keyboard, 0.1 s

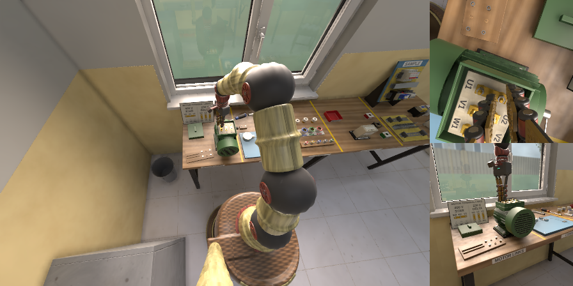R 41 741 593, 0 100 -1, -49 1 87, 14. Camera 950, 0 86 51, 100 0 0

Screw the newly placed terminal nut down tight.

> w1 q13
